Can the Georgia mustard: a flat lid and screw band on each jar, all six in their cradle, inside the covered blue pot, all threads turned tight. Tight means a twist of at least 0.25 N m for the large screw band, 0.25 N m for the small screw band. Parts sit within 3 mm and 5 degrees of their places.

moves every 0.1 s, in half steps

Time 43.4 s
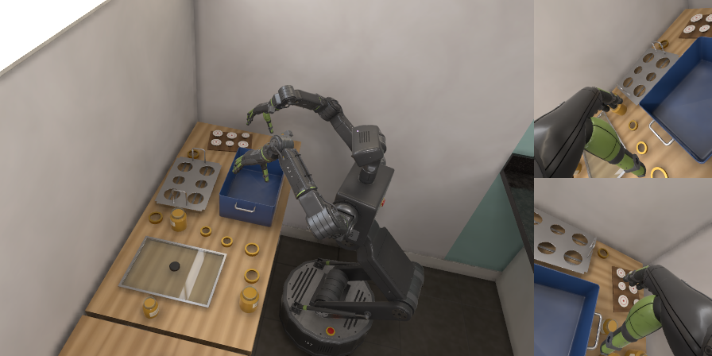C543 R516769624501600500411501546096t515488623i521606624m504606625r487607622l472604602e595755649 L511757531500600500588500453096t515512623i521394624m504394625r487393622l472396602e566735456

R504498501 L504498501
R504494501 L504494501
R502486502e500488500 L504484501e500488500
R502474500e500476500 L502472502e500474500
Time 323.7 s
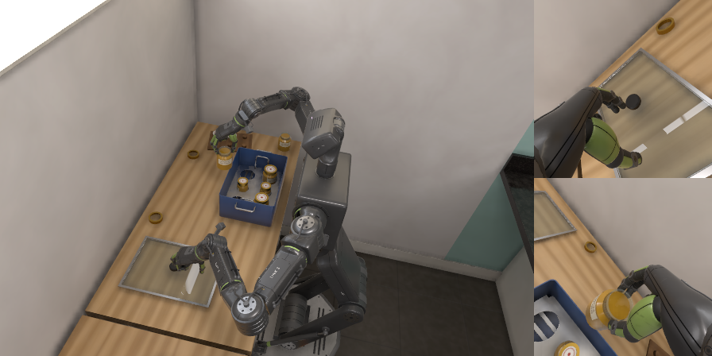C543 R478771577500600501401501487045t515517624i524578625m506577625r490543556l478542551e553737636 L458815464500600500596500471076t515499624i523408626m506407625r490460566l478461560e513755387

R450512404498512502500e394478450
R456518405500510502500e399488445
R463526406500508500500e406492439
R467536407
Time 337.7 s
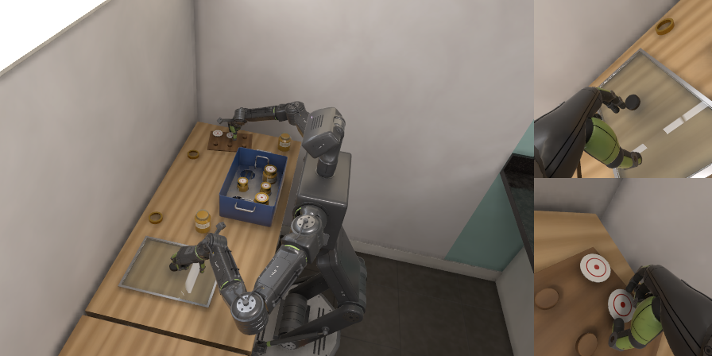C543 R482833687500600500469500595029t516517607i516577608m506544568r491540561l479539555e557756637 L459815465500600500596500471076t515499624i523408626m506407625r490460566l478461560e513755387

hold
Rm500500497r499501498l500501498
hold
R502494498
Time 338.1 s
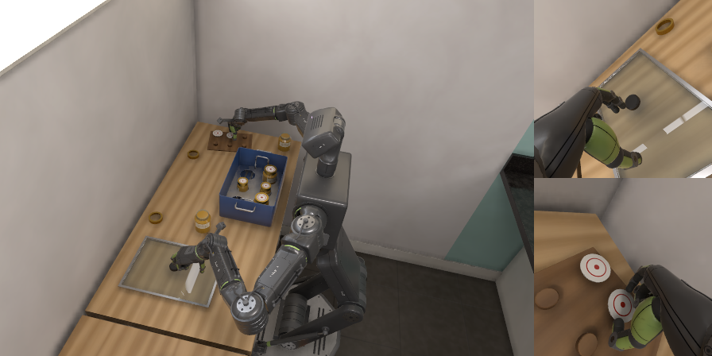C543 R482833687500600500469500595029t516517607i516577608m506544565r490540558l479540553e557756637 L459815465500600500596500471076t515499624i523408626m506407625r490460566l478461560e513755387

R502480498r500502499l500501499
R502464498
R502452489
R499448476
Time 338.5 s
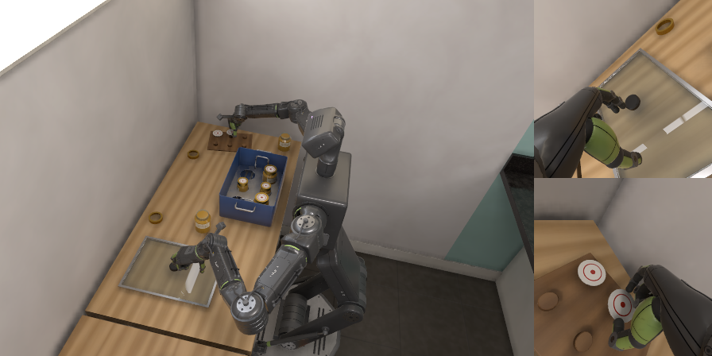C543 R482826686500600500469500595029t516517607i516577608m506544565r490542557l478541552e559754638 L459815465500600500596500471076t515499624i523408626m506407625r490460566l478461560e513755387

R496456448
R490468422500498500500e511482504
R489476404500494500500
R487478396500490500500
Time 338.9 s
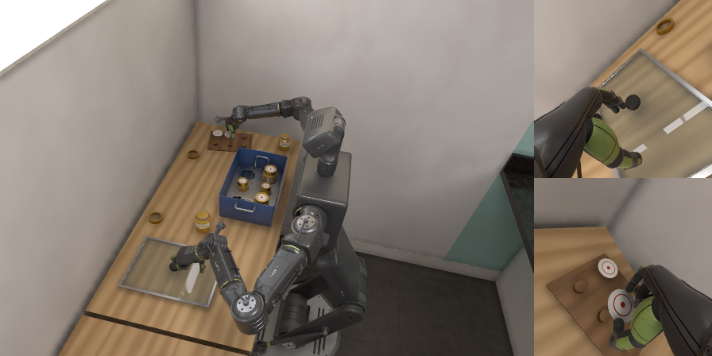C543 R480819669500600500466500594029t516517607i516577608m506544565r490542557l478541552e563751639 L459815465500600500596500471076t515499624i523408626m506407625r490460566l478461560e513755387

R487478395500490500500
R487476395500490500500
R487476393500488498500
R487478393500488498500e474494495
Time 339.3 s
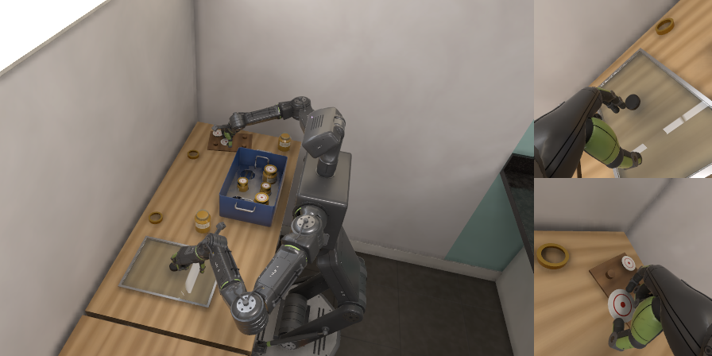C543 R477815646500600501459499591029t516517607i516577608m506544565r490542557l478541552e562750639 L459815465500600500596500471076t515499624i523408626m506407625r490460566l478461560e513755387

R486478393500488500500e470492494
R487478395500488500500e464492491
R487478395498488498500
R487478395498488498500
